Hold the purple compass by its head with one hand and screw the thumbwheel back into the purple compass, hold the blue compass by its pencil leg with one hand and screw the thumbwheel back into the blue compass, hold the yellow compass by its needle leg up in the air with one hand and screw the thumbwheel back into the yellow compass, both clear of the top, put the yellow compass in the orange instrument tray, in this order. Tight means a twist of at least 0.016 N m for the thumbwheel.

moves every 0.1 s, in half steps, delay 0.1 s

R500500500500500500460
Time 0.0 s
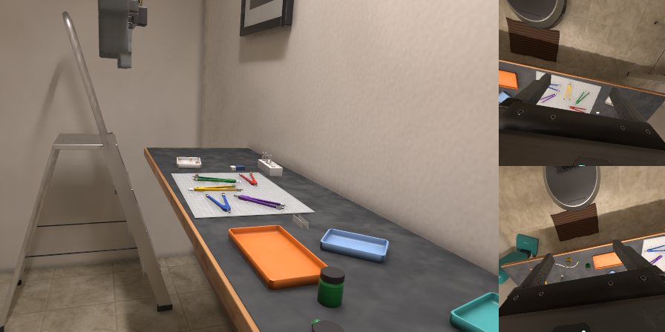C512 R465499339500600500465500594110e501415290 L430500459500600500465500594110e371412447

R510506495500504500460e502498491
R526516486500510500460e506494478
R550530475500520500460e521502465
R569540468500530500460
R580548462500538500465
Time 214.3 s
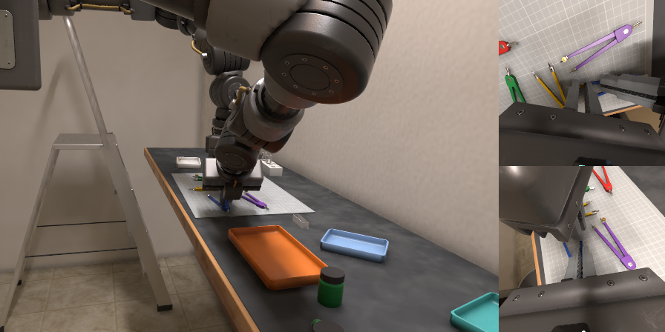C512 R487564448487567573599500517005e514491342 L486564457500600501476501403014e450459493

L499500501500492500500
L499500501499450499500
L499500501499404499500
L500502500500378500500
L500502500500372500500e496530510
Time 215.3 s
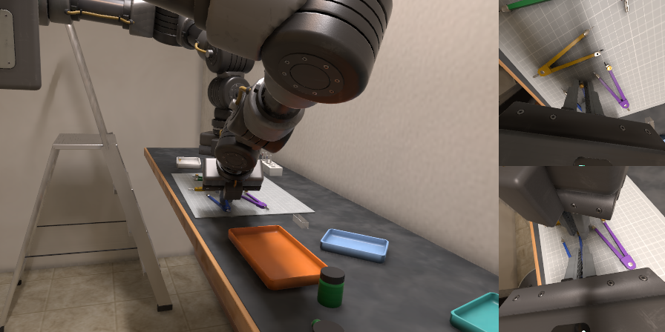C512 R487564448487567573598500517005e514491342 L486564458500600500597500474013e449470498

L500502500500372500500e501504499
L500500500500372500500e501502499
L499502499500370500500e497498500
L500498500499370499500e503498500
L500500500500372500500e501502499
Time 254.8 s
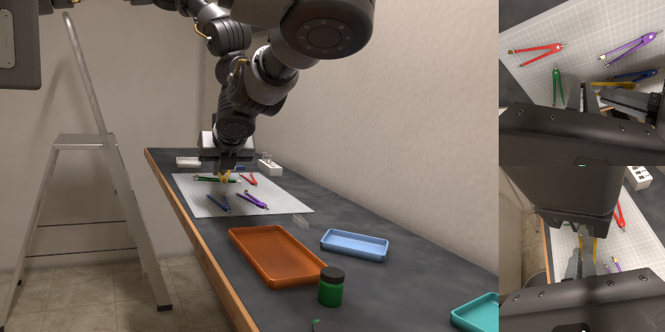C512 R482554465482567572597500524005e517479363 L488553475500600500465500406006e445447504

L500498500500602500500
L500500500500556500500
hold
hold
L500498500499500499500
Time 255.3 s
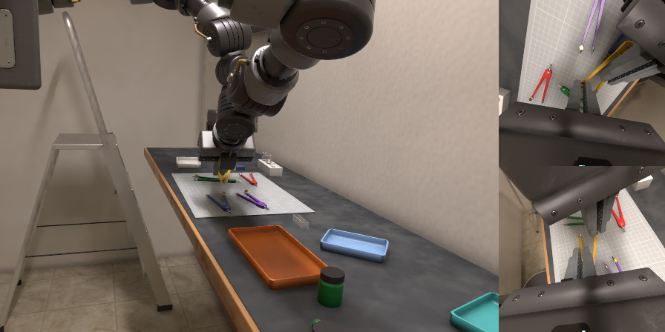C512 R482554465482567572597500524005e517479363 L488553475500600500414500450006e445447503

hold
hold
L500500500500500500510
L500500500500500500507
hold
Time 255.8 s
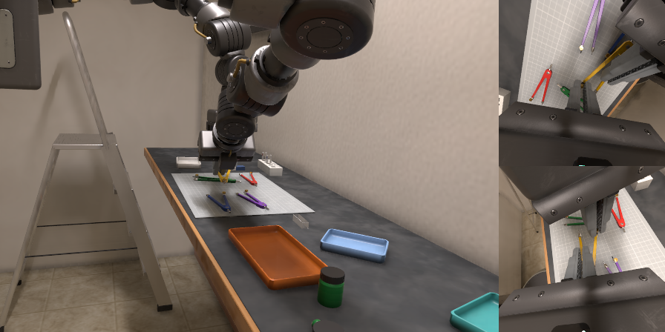C512 R482554465482567572597500524005e517479363 L488553475500600499413500450006e445446503

hold
L500500500500492500500
L500500500500450500500
L500500500500404500500
L500500500500378500500
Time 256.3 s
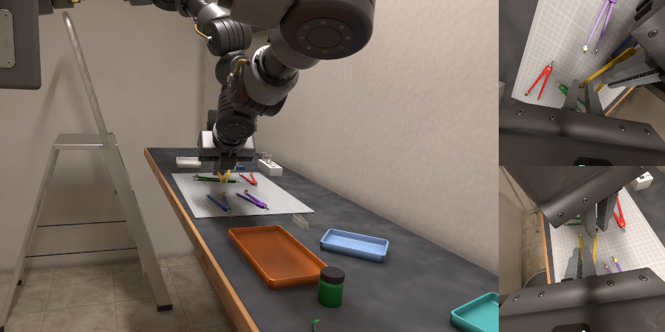C512 R482554465482567572597500525005e517479363 L488552475500600500426500432013e445447504

L500500500500372500500
L500500500499370501500
L499500499499370501500
L499500499500372500500e498526511
L500500500500370500500
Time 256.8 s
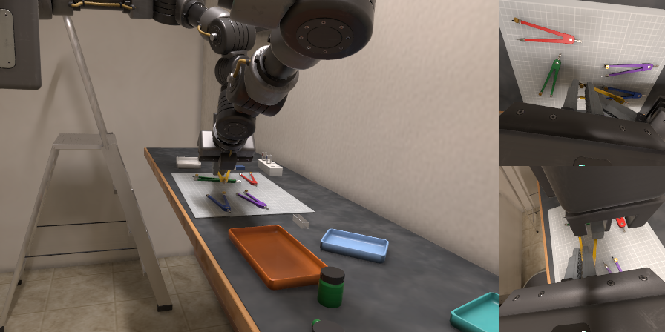C512 R482554465482567572597500525005e517479363 L488552475500600499528499404013e444456509

L500500500500372500500e499512504
L500500500499370501500
L499498499500370503500e501500499
L500500500499370501500e501492496
L499500499500370500500e500494500
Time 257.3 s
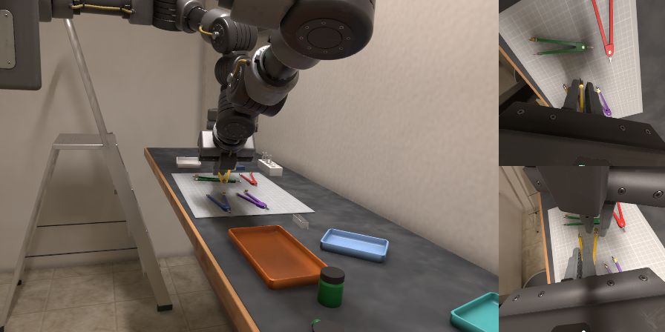C512 R482554465482567572597500524005e517479363 L488552475500600499599500484013e444460510

L499500499500372500500e500498500
L499500501500370500500e500500500
L501498501499372501500e500498500
L500500500499370501500e500500500
L499500499499370501500e500504497
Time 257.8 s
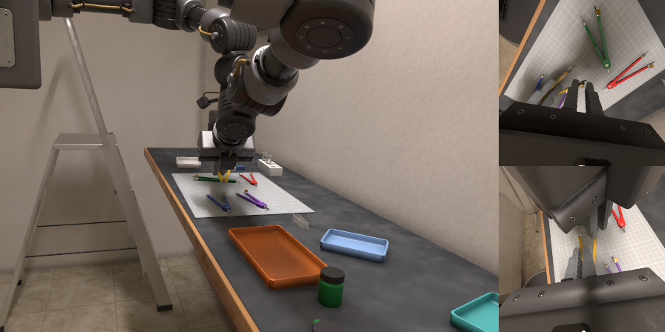C512 R481554465482567572597500525005e517479363 L488552475500600499558500582013e444459510

L499498499500370500500
L500498500500380500500
L500500500500420500500
hold
hold
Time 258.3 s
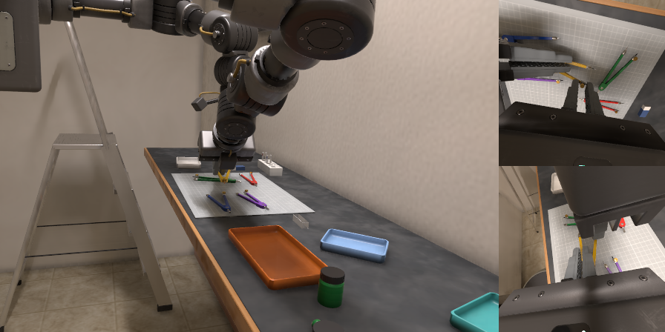C512 R482554465482567572597500524005e517479363 L488552475501600500471500596013e443463511

L500500500500500500500
hold
L499500501500500500486
hold
hold
hold
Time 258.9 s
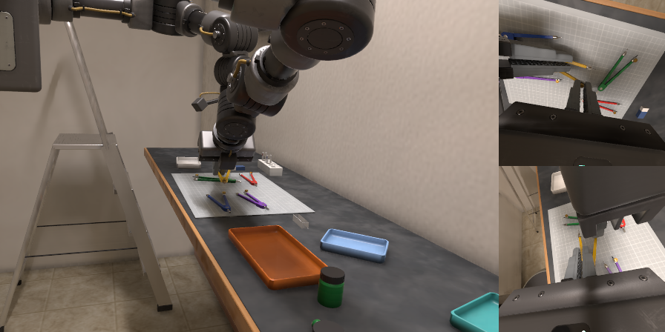C512 R482554465482567572597500525005e517479363 L488552475500600500470500596007e443463511

hold
hold
L500500500500526500500e501490496
L500500500500574500500
L500500500500612500500
L500500500500628500500e504464487
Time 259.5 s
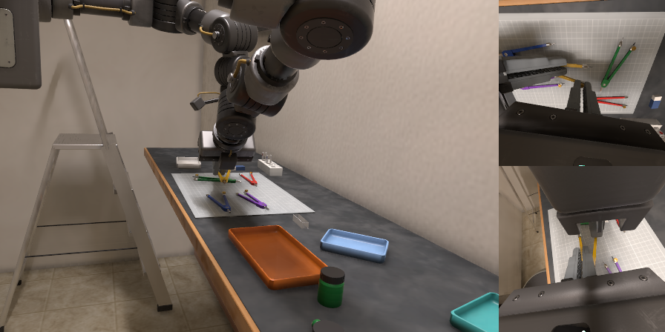C512 R482554465482567572597500525005e517479363 L488553475500600499502501600006e443461511

L500498500501630499500
L500498500501628499500
L500498500501630499500
L500500500500628500500e503464481
L500500500501628499500
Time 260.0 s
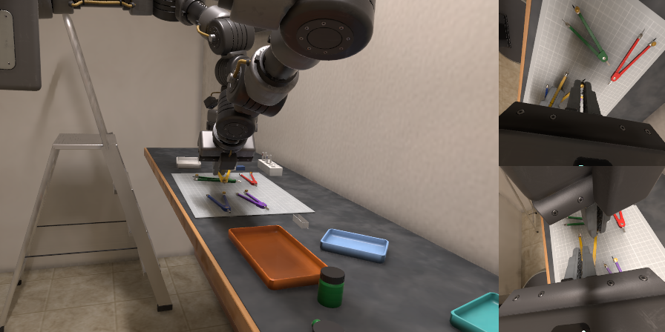C512 R482554465482567572597500524005e517479363 L488552475500600499591500542006e444454508

L500500500501630499500
L500498500501630499500e501482490
L500498500500628500500e501490493
L500500500500630500500e500494497
L500500500500630500500e500500500
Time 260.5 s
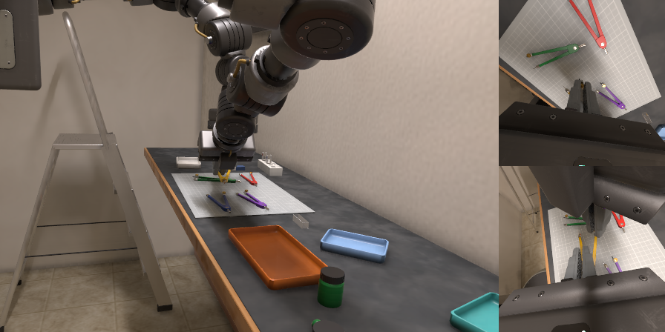C512 R482554465482567572597500524005e517479363 L488552475500600500577500436006e445447504

L500500500500628497500e499502504
L500500500499630499500e499498501
L500500500500630500500e499498501
L500498500500628500500e500500500
L501498499500630497500e500498500
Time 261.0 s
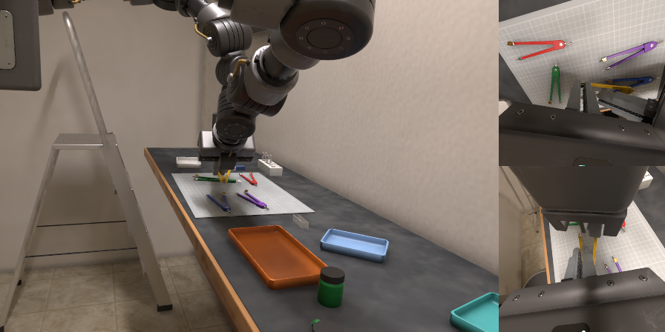C512 R482554465482567572597500524005e517479363 L488553475500600500476500403006e445447503

L500500500499630499500e499498501
L500500500500602500500
L500498500500556500500
hold
hold
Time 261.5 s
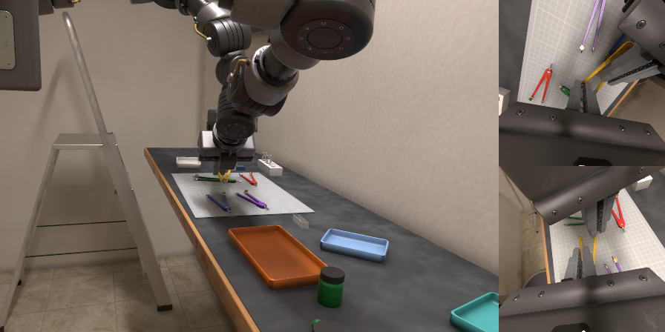C512 R482554465482567572597500524005e517479363 L488552475500600500414500450006e445446503

L500500500
L500500500500500500510
L500500500500500500507
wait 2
L500500500500492500500
L500500500500450500500
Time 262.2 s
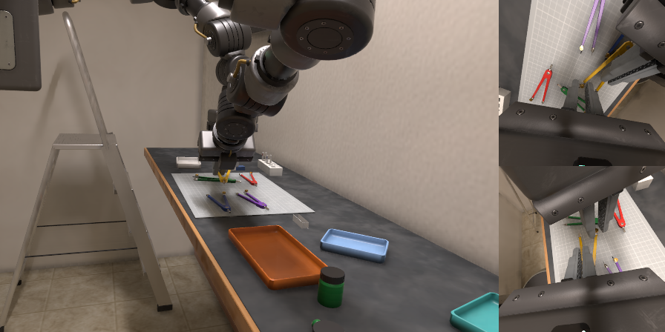C512 R482554465482567572597500525005e517479363 L488552475500600500413500450013e445446503

L500500500500404500500
L499500501500376500500
L499500501500370500500
L500500500500372500500
L500500500500372500500
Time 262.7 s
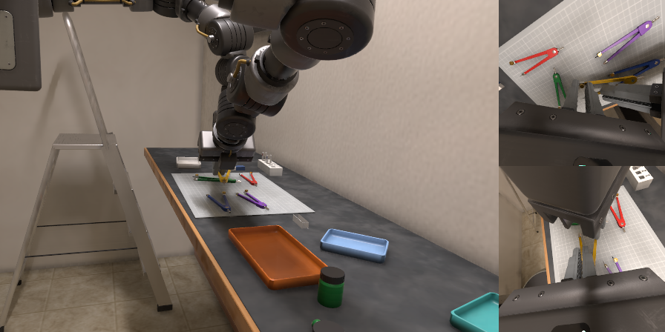C512 R482554465482567572597500525005e517479363 L488552475500600500473500404013e444452507

L499500499500372500500
L500500500500370500500
L500500500500372500500e499514507
L499500499499372501500e500504500
L499500499499370501500e500496500
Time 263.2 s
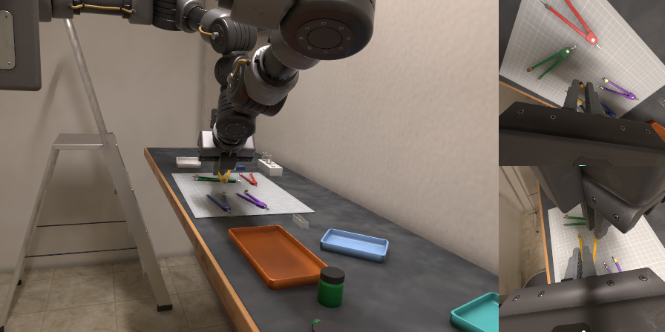C512 R482554465482567572597500525005e517479363 L488553475500600500575500434013e444460510

L499500499500370500500e500500500
L500498500500372500500e500498500
L500500500500370500500e501498496
L500500500499370501500e500500500
L500500500499370501500e500498500
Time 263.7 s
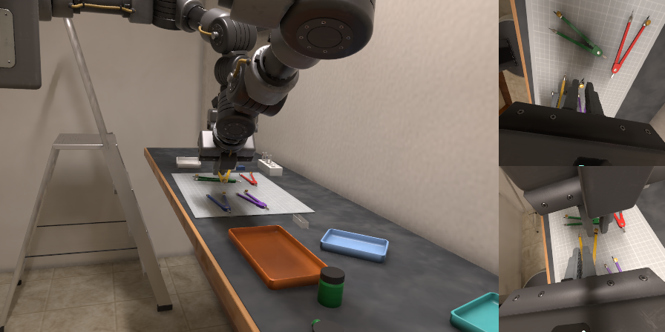C512 R482554465482567572597500525005e517479363 L488552475501600500592500538013e444459510

L500498500500370500500e500498500
L500500500500372500500e500502500
L499500499499370501500
L500500500499378501500e499522507
L499500501500420500500
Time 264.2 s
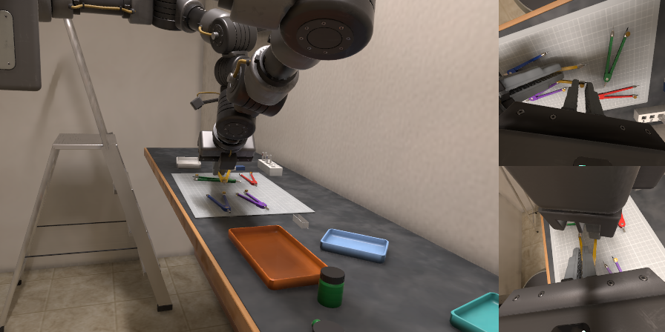C512 R482554465482567572597500525005e517479363 L488552475500600500505500600013e444461510

hold
L499500499500494500500
hold
hold
hold
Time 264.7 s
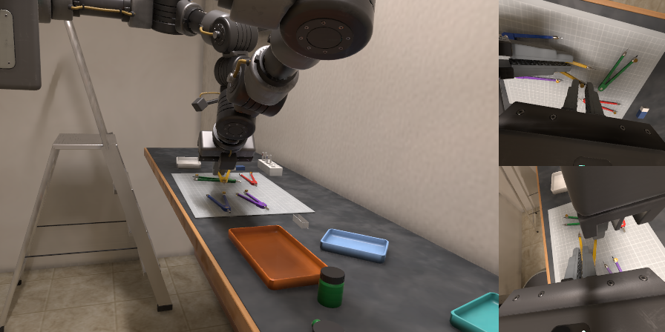C512 R482554465482567572597500525005e517479363 L488552475500600500471500596013e443463511

L500502500
hold
hold
hold
L500500500500500500486
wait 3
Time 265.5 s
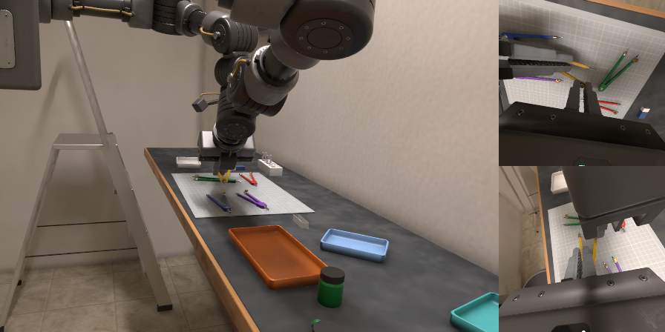C512 R482554465482567572597500524005e517479363 L488553475500600500471500596007e444463511

hold
hold
L500500500500526500500
L500500500500574500500
L499500499500612500500e503470494
L500498500501626499500
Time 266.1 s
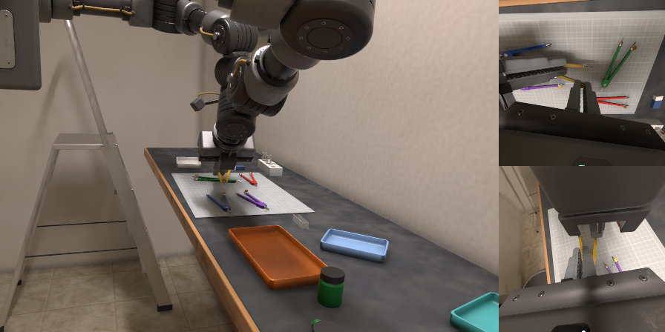C512 R482554465482567572597500524005e517479363 L488553475500600499503501600007e444462510

L500498500501628499500
L500500500500630500500e503466484
L500500500500630500500
L500498500501630499500
L500498500501628499500
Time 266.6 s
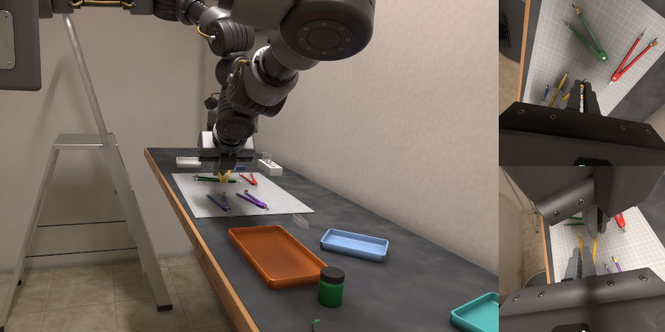C512 R482554465482567572597500524005e517480363 L488553475500600499591500542007e444453507

L500500500501630499500
L500500500500630500500
L500500500500630500500e501490493
L500500500500630500500e500498500
L500500500500628497500e499500504
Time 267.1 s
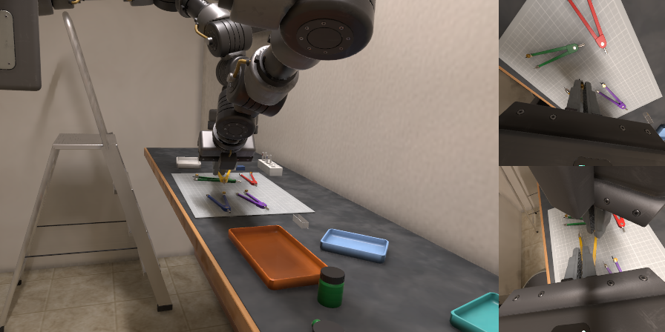C512 R482554465482567572597500524005e517479363 L488553475499600500577500436007e445448503

L499500501500630497500e499502504
L500500500500628500500e499500501
L500500500500628500500e499498501
L500498500500630500500e500498500
L500498500499632499500e499500504
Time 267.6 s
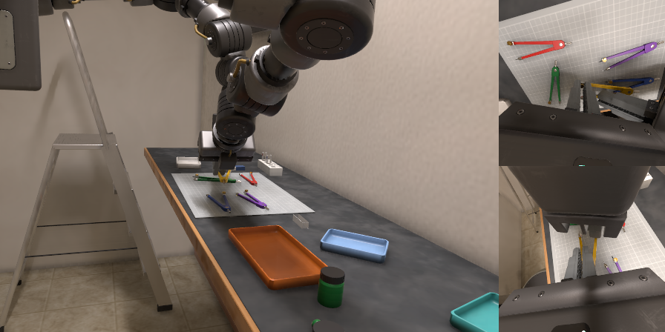C512 R482554465482567572597500524005e517479363 L488553475500600500476500403007e445448503

L500500500500628500500e500500500
L500500500500602500500
L500500500500556500500e500500500
hold
hold
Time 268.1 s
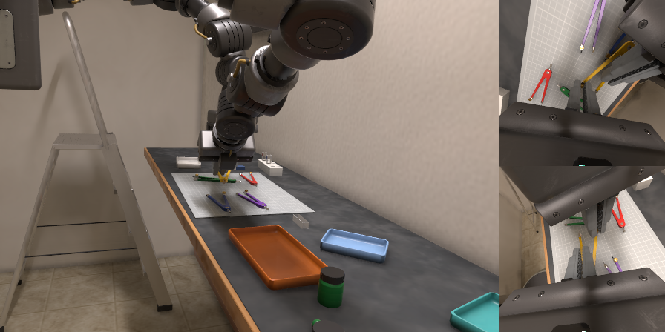C512 R482554465482567572597500524005e517479363 L488553475500600500414500450007e445447503

hold
L500500500500500500510
L499500499500500500507
hold
L500498500
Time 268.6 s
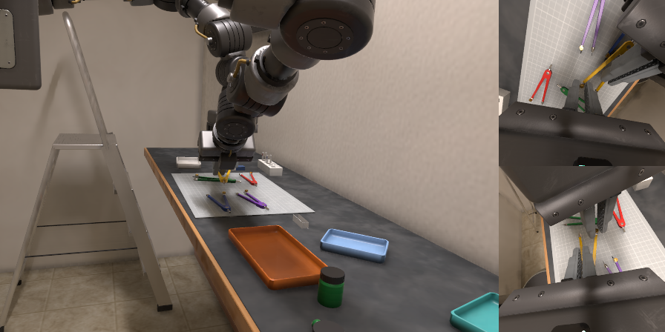C512 R482554465482567572597500525005e517479363 L488553475500600500413500450017e445448504

L500498500500472500500
L500500500500426500500
L500500500500388500500
L500500500500374500500
L500500500500372500500
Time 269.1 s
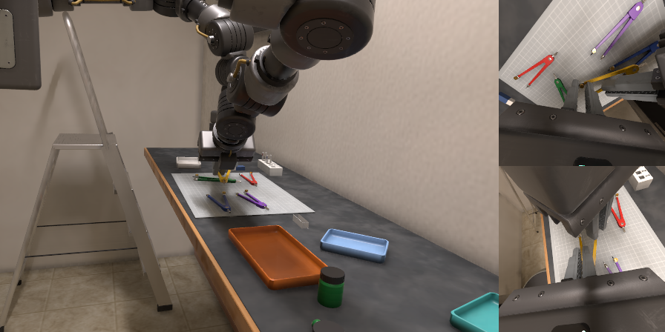C512 R482554465482567572597500525005e517479363 L488553475500600500452500412014e445451506

L500500500500372500500
L500500500500370500500
L499500499500370500500e498526509
L500500500500370500500e499510504
L500498500500370500500e500502500
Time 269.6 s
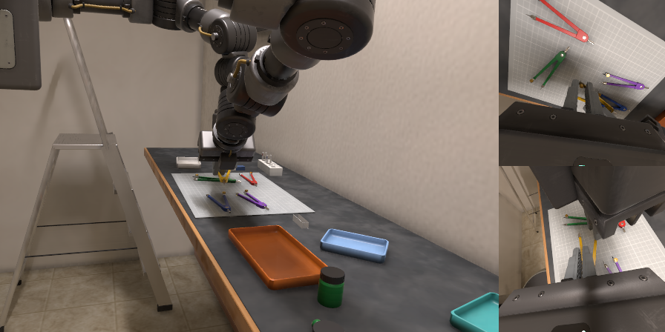C512 R482554465482567572597500525005e517479363 L488553475500600499558499418014e444459510

L500498500500370500500e500502500
L499500499499370501500e500500500
L499502499499370501500e500504500
L500498500499372501500e500494500
L500498500500372500500e500498500
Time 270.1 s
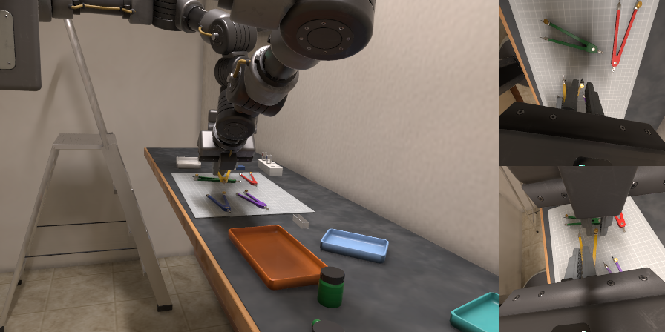C512 R482554465482567572597500524005e517479363 L488553475500600499599500517014e444460510

L500498500500372500500e500496500
L499500499500372500500e500500500
L500500500499370501500e500502500
L500500500499370501500e500506500
L500500500499368501500e500504500
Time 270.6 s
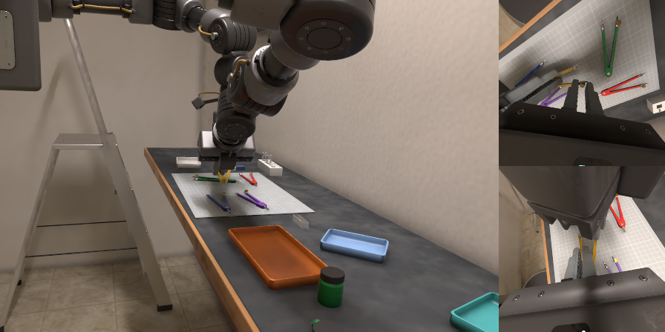C512 R482554465482567572597500525005e517479363 L488553475500600500528500596014e444460510

L499500499500398500500
L500500500500446500500
L499500501500482500500
hold
hold
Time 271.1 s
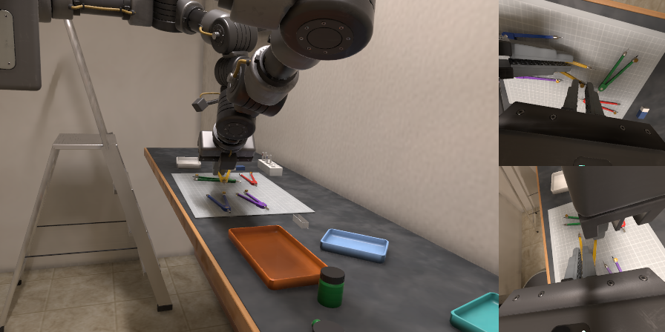C512 R482554465482567572597500525005e517479363 L488553475500600500470500595014e444461510

L500500500500502500486
hold
hold
hold
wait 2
L500500500500508500500
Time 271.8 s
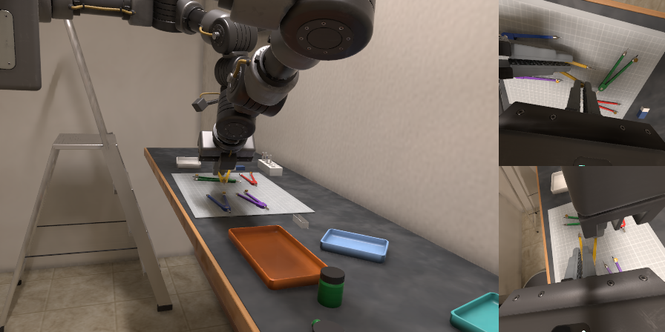C512 R482554465482567572597500524005e517479363 L488553475500600500471500596006e444461510

L500500500500550500500
L500500500500596500500
L499500499500622500500e504464487
L500498500501628499500
L500498500501630499500
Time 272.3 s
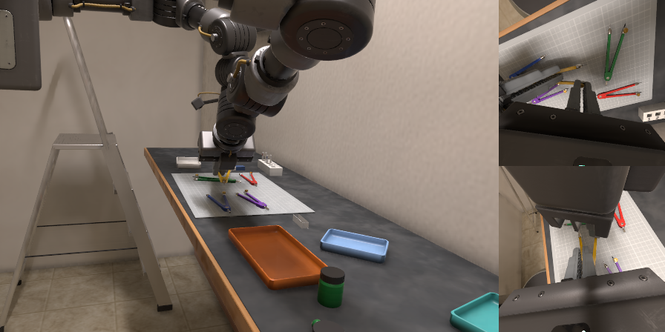C512 R482554465482567572597500525005e517480363 L488553475500600499535501594006e444458509

L500500500501628499500
L499500501501628499500e503468481
L499500501500630500500
L500498500500630500500
L500498500501630499500e502484489
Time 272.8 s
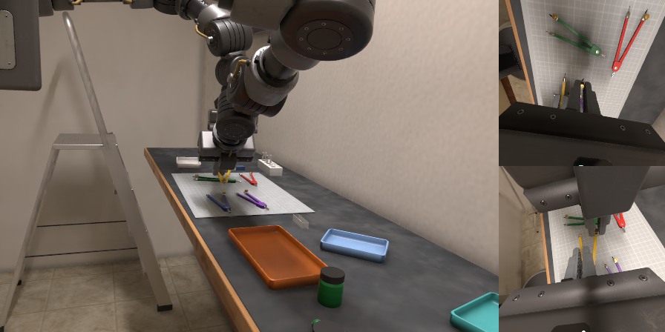C512 R482554465482567572597500524005e517480363 L488553475500600499600500509006e445449505

L500500500501630499500e500494497
L500500500501628499500e499504504
L500500500500628500500
L500498500500630500500e499498501
L500500500499630499500e499502504
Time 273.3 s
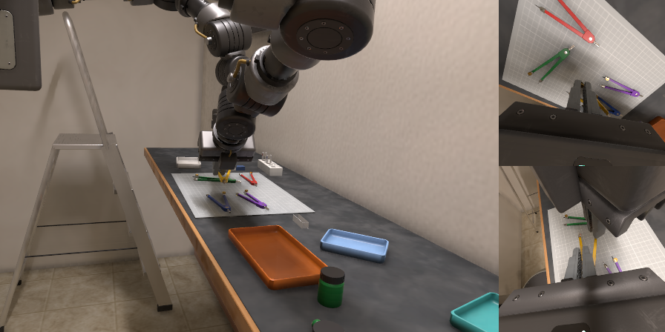C512 R482554465482567572597500524005e517479363 L488553475500600500551500414006e445447503

L500500500499628499500e499502504
L499500501500628500500e500498500
L500500500500628500500e500500500
L500500500500630500500e500500500
L500500500499622499500e500500500
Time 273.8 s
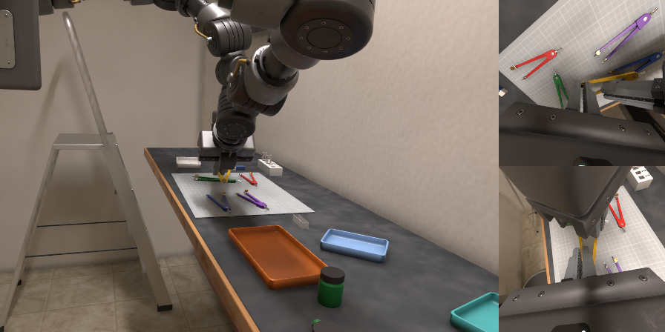C512 R482554465482567572597500524005e517479363 L488553475500600500446500416006e445447503

L500498500499580499500
L500498500500534500500
hold
hold
L500500500500500500510
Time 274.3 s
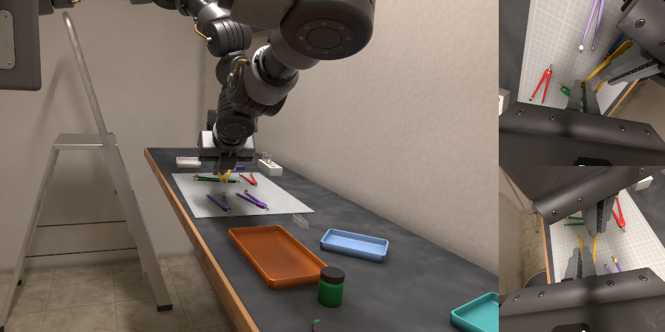C512 R482554465482567572597500524005e517479363 L488553475500600500413500450006e445447503

L500500500499500499507
hold
hold
L500500500500492500500
L500500500501450501500
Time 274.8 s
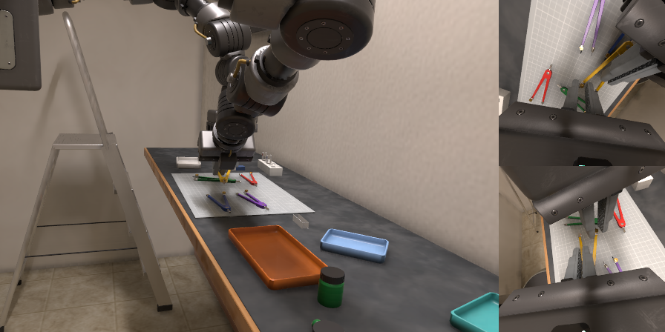C512 R482554465482567572597500525005e517479363 L488553475500600499414500450013e445447503

L500500500501404501500
L500500500500376500500
L500500500500370500500
L500500500500372500500
L499500499500372500500
